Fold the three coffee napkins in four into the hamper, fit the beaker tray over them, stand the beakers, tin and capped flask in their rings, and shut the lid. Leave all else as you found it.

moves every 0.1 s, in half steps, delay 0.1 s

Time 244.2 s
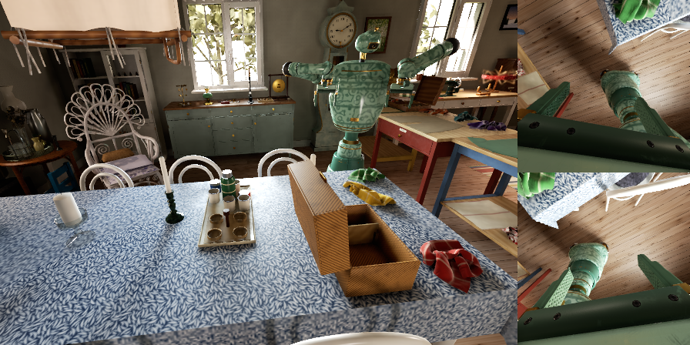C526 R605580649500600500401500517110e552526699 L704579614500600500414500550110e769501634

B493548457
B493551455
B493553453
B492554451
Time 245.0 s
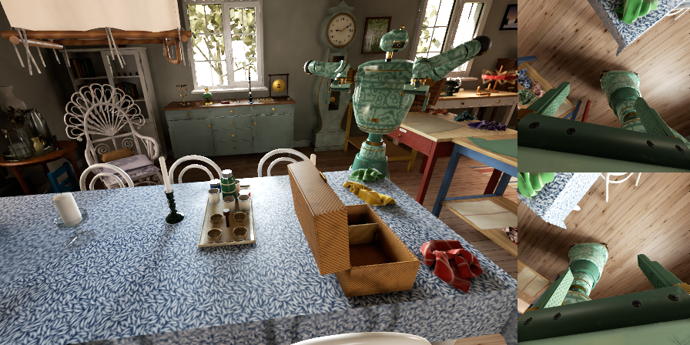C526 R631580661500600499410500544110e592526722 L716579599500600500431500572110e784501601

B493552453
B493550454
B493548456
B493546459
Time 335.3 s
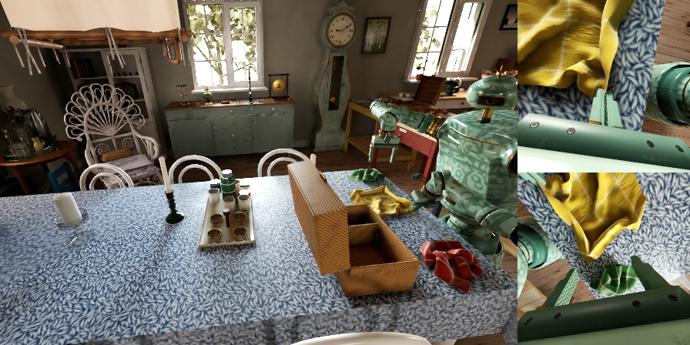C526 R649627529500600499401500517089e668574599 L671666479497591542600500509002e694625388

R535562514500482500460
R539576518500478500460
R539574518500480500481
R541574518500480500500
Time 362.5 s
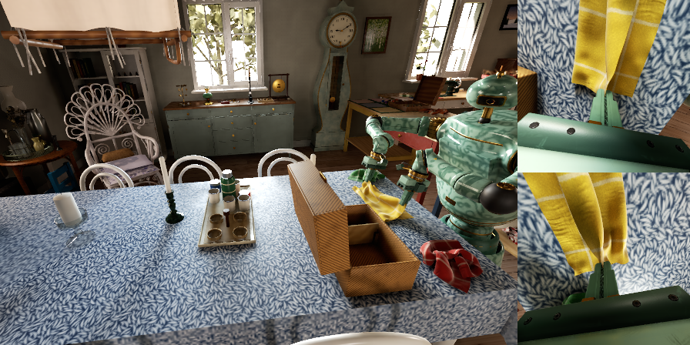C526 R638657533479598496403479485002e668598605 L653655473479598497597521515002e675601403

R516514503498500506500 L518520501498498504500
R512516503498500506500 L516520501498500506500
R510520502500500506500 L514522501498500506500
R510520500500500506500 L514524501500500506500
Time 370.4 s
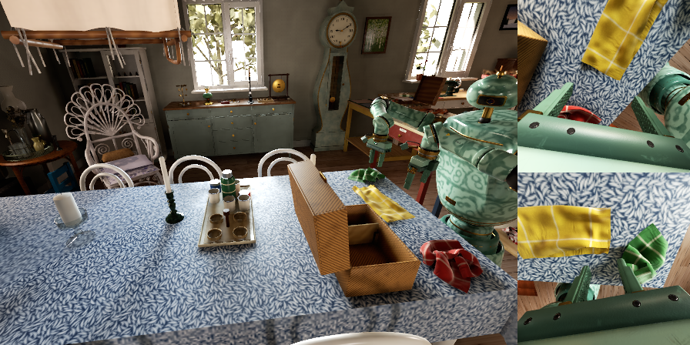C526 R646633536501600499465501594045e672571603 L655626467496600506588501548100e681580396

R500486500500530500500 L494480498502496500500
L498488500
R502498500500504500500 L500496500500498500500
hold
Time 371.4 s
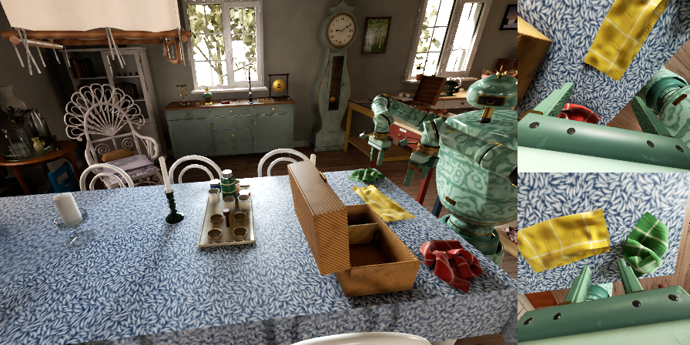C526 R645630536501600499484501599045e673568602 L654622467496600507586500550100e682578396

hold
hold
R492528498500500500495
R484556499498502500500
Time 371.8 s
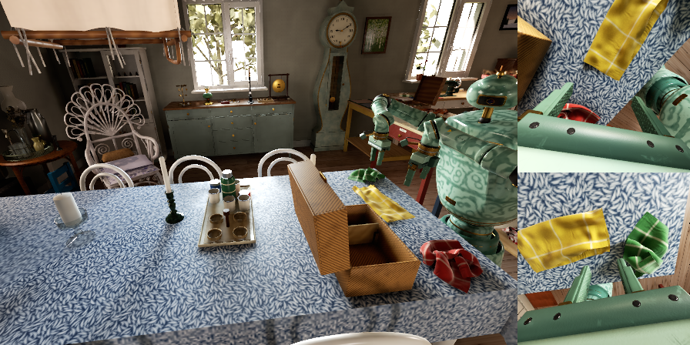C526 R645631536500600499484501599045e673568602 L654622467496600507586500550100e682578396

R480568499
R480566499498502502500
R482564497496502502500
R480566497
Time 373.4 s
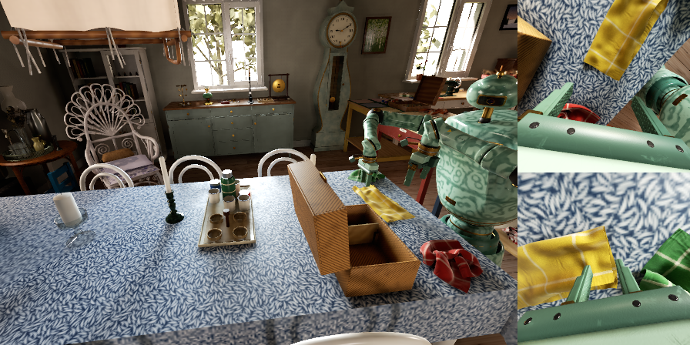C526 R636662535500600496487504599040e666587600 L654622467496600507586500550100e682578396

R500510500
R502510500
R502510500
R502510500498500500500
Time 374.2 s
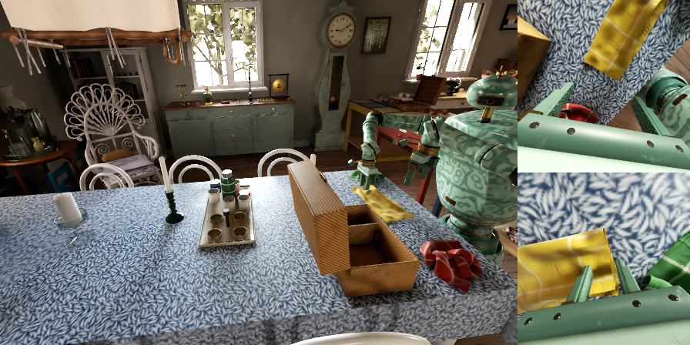C526 R636667535500600495487505599040e665590600 L654622467496600507586500550100e682578396

R502508500
R502508500
R500508500
R500508500
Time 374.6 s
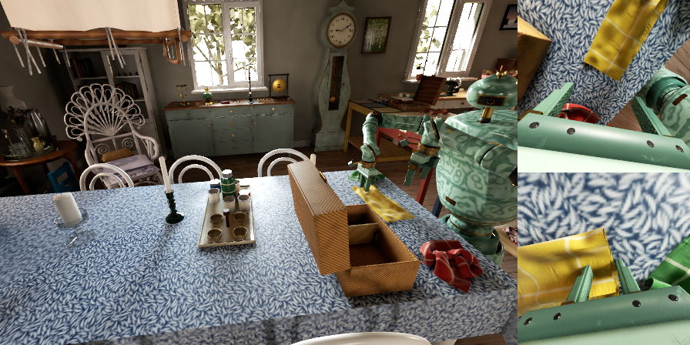C526 R636669535500600495487505599040e665591600 L654622467496600507586500550100e682578396

R502508500
R502498500
hold
hold
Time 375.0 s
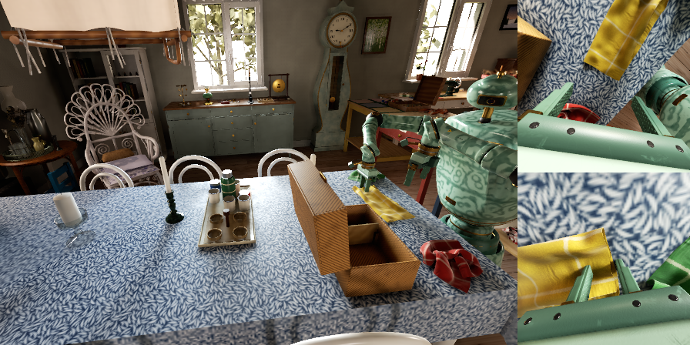C526 R636669535500600496487504599040e665592599 L654622467496600507586500550100e682578396

hold
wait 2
R500500500500500500495
hold
R502502500
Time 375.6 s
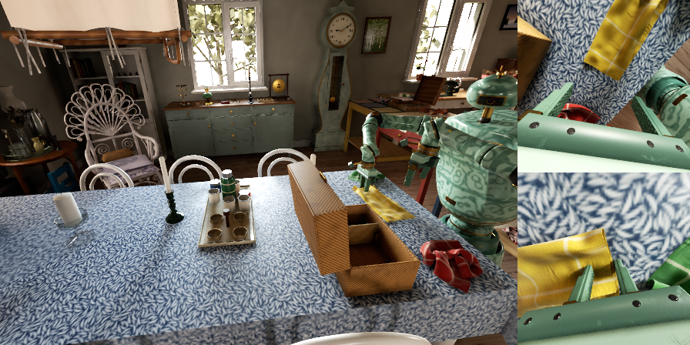C526 R636669535500600495487505599035e665592599 L654622467496600507586500550100e682578396

R502506500
R502506500500502500495
hold
R502506498498500500496
hold
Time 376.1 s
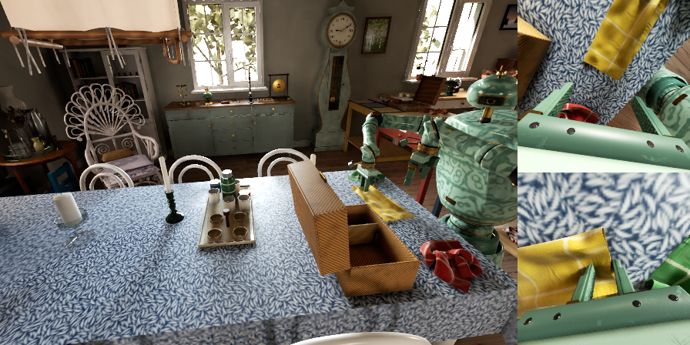C526 R636669535500600496488504599031e665592599 L654622467496600507586500550100e682578396

R502504498500500500495
hold
R502504500500500500496
hold
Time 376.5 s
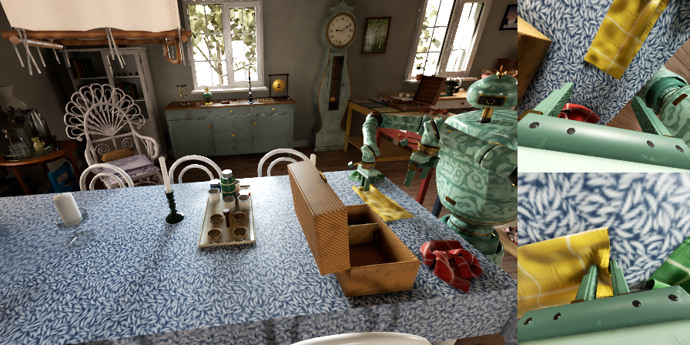C526 R636669535500600496488504599018e665592599 L654622467496600507586500550100e682578396

R502504502500500500495
hold
R500506502500500500496
hold
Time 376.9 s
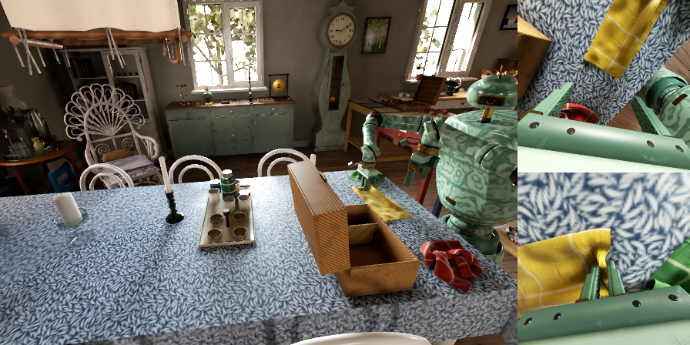C526 R636669534500600495488505599012e665592600 L654622467496600507586500550100e682578396

R502504502500500500495
hold
R500506502502500500495
R500506502502500500495
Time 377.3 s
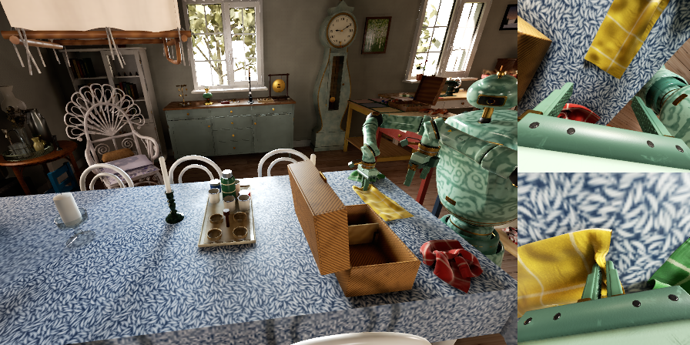C526 R636669535500600495488505599008e665592600 L654622467496600507586500550100e682578396

hold
R502504502
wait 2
R500492500
R502484500504500500500
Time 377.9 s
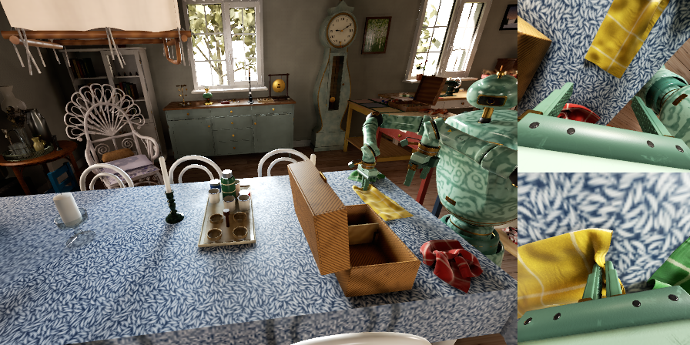C526 R636669534500600495488505599008e665592599 L654622467496600507586500550100e682578396

R502480500
R502478498504498500500
R500476498504500500500
R500476498504500500500
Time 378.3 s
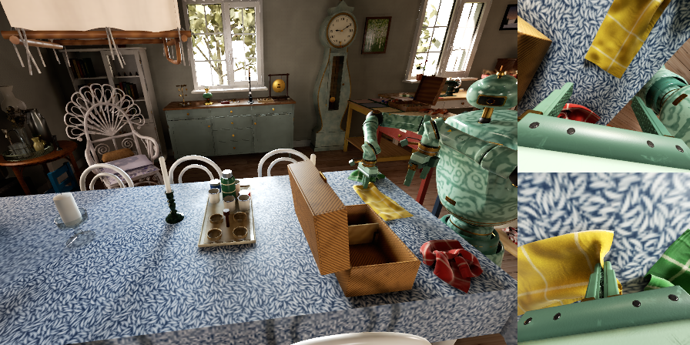C526 R637665534500600498487502599003e665588598 L654622467496600507586500550100e682578396

R502484498
R502494500502500500500
hold
hold
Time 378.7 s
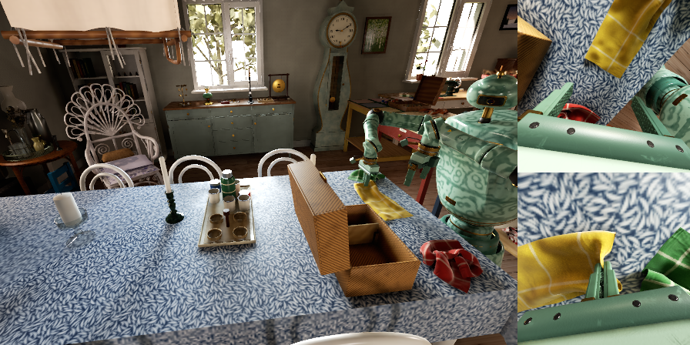C526 R637662534500600500488500599003e664587597 L654622467496600507586500550100e682578396

hold
R504488490 L503498486504504502500
R505476482500498500500 L505496474508510506500
R505470478 L506494466510512506500
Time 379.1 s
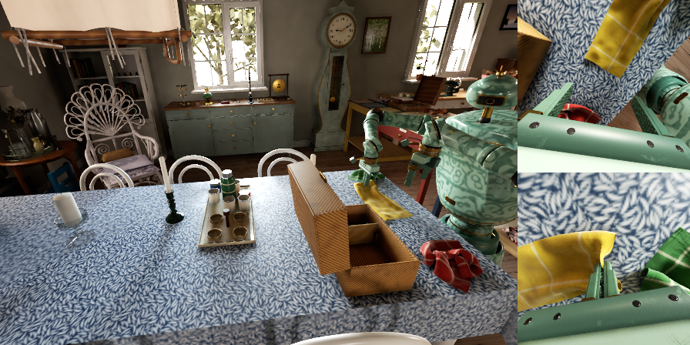C526 R637660532500600500487500599003e664585596 L654622464494599511588500547100e684580392

R505470478 L509496468510512506500
R505472478 L507496470510512506500
R505472478500498500500 L507496468510512506500
R505472480 L507496468510512506500
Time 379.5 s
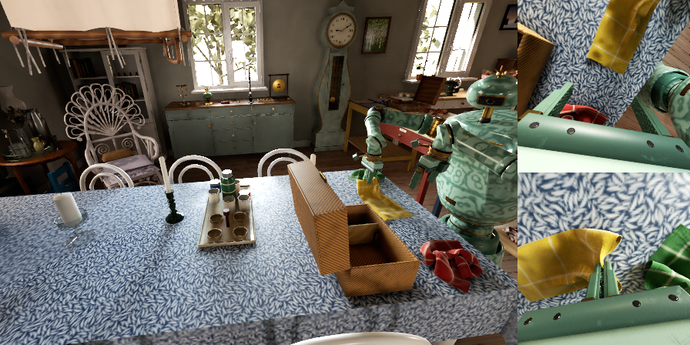C526 R638654527500600500486500599003e663581593 L656621457492598519592500539100e691585384

R505472478 L507496470510510504500
R505476474500498500500 L507500470510510504500
R507482468 L507504470510510504500
R506484466 L507506470508510502500
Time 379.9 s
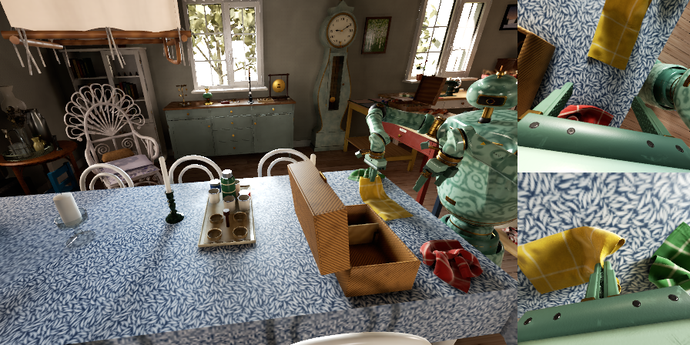C526 R639649522500600500485500599003e662578588 L657621450491596528595500532100e699590377

R508484466500498500500 L507504470508508502500
R509484468 L507504472508508504500
R509484468500498500500 L507506472508510504500
R506484466 L507506472508510502500
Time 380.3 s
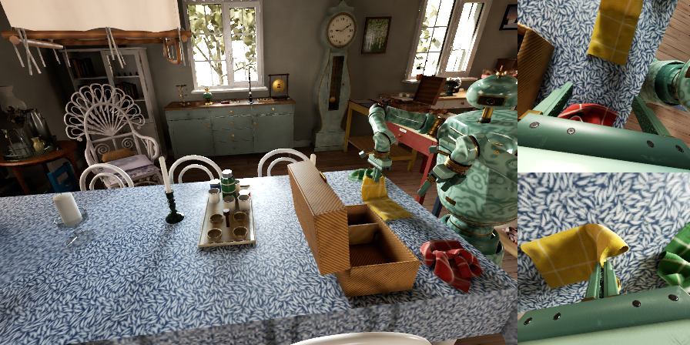C526 R640646515500600500484500599003e661576583 L658622445491594533597500526100e705592373

R506484466500498500500 L507506472508508502500
R508482466 L507504470508508502500
R507484470498498502500 L507504472508508502500
R505490480 L505502484506506502500
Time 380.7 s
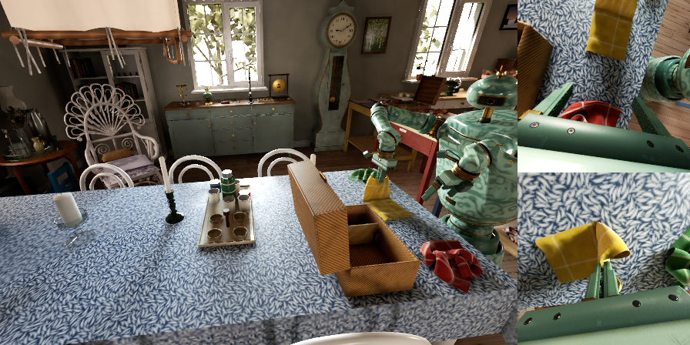C526 R641643508500600500483500599003e660574577 L659623438492591540598500519100e712595369

hold
hold
hold
hold
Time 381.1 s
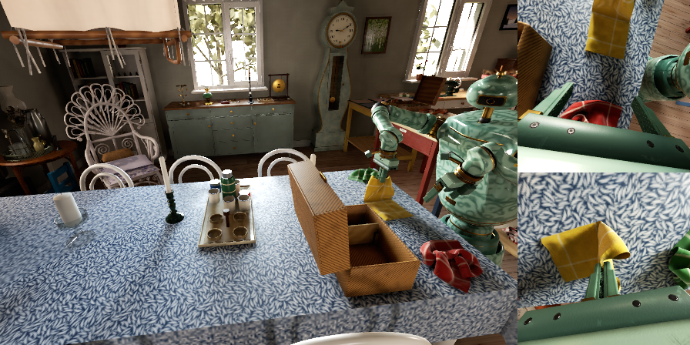C526 R641642506500600499482500598003e660573575 L659624437492591542598500518100e715596368

hold
hold
hold
hold
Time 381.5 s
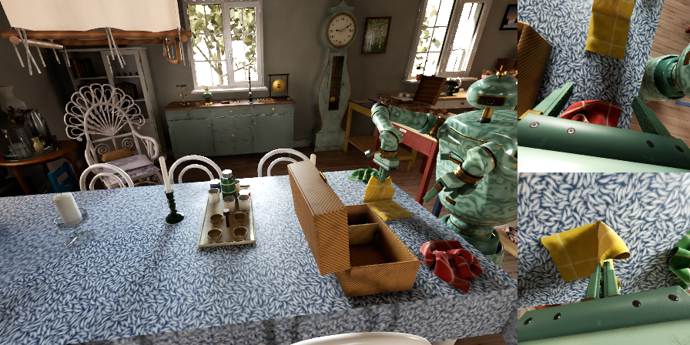C526 R641642506500600499482500598003e660573575 L659624437492591542598500518100e715596368

hold
hold
R504500490504500500500 L502500490
R507502478506498500500 L503500480500498500500
R507504472506498502500 L503500474
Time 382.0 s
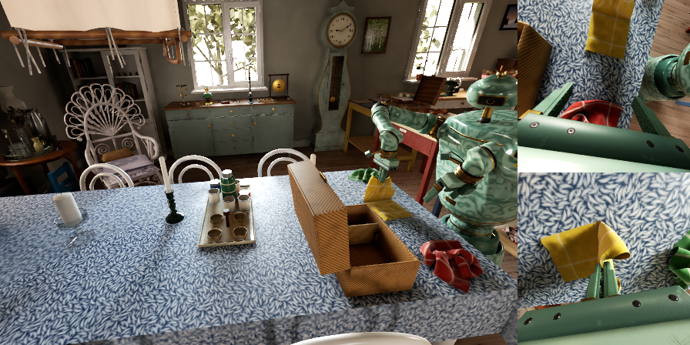C526 R642642505500600501482499598003e659572571 L659624436492591542598500518100e716596367

R507504472506498502500 L503498476500498500500
R507502474506500502500 L503498478500498500500
R509502474506500502500 L503498478500496500500
R509502472506498502500 L503500478
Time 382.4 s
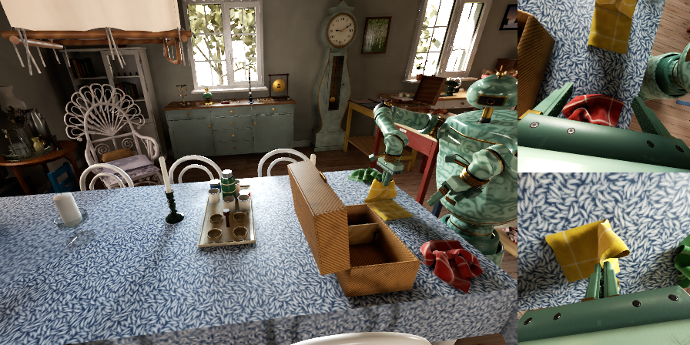C526 R643643499499600505481495598003e659572565 L660624431492591542598500519100e719596366

R509504474 L503500478
R507510476504500502500 L501498486
R505514478506500502500 L502498496
R505516478508500502500
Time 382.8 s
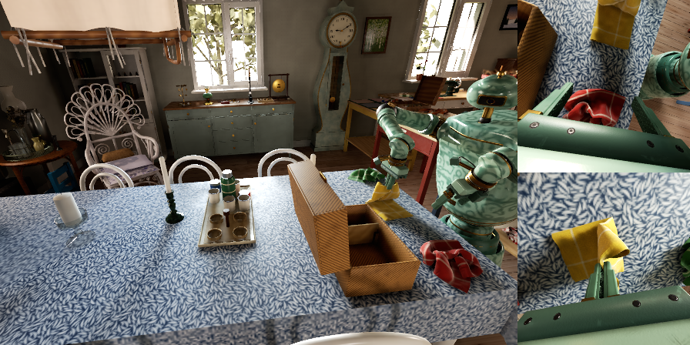C526 R644645493498599510481490598003e659572555 L660624427491590542598500520100e722596366

R507516478506498502500
R507516478506498502500 L500498500500498500500
R507516478506500502500
R507518478506500502500
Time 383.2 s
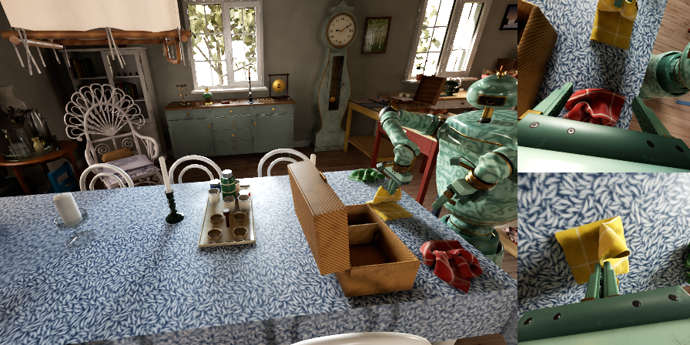C526 R645649488497599515480485597003e659574547 L660624427491591541598500521100e722596366

R507516478506500502500
R507516478506500502500 L502500502
R507516478506498502500
R505518482506498502500
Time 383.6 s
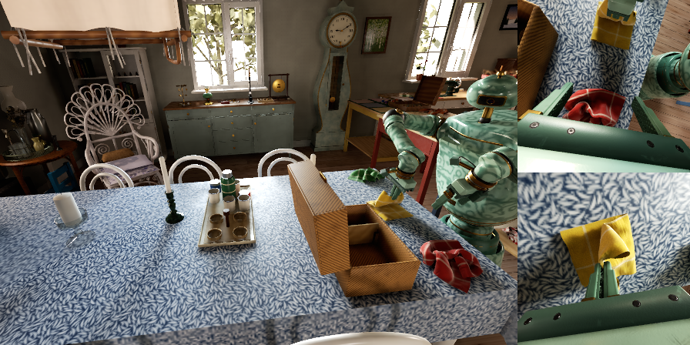C526 R646652484497598519481480596003e660576541 L660624427491591541598500521100e722596366

R503520486506500502500
R503522488506500502500
R505522488506500502500
R505522486506500504500
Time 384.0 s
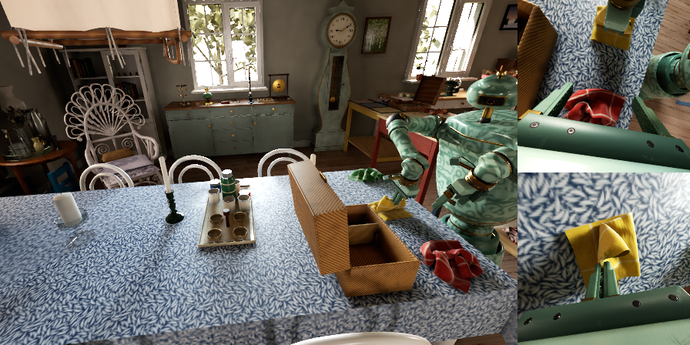C526 R647657480496597525480475595003e662580532 L660624427491591541598500521100e722596366

R503522486506500504500e505530478
R503522488506500502500e505532476
R503520488506500502500e507528480
R504510492
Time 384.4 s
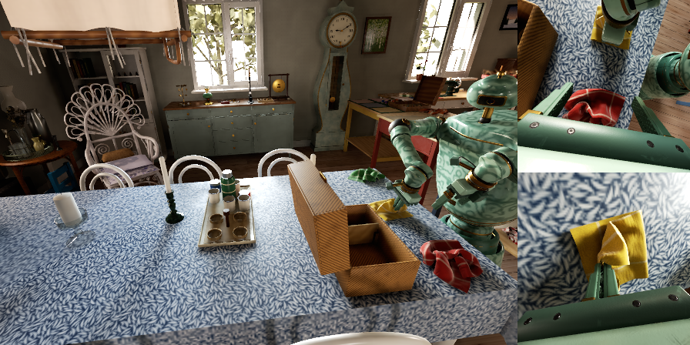C526 R648662477495595530481470593003e664586527 L660624427491591541598500521100e722596366

hold
R500500502
R500500502
hold
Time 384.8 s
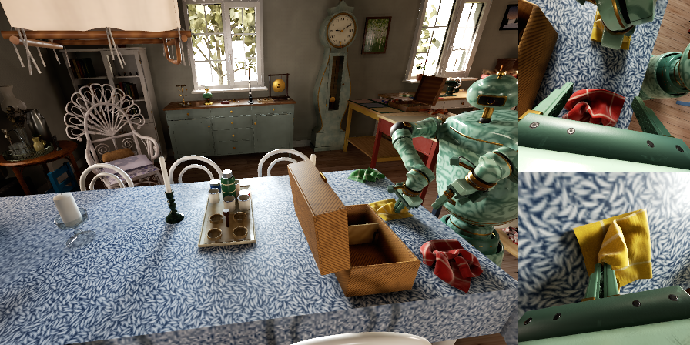C526 R648663476494595531481469593003e664587526 L660624427491591542598500521100e722596365

hold
R502504500502500500500
R504512500504500500500e502520494
R504516498504500500500e502526494
R504514498504500502517e502522494
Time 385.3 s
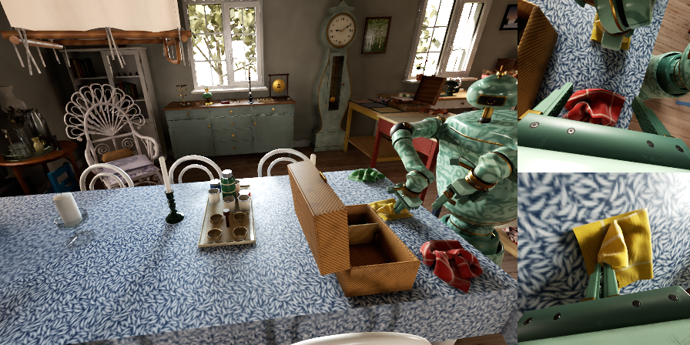C526 R649665476494595532481468593003e664589526 L660624427491591542598500521100e722596365

hold
R502502500
hold
hold
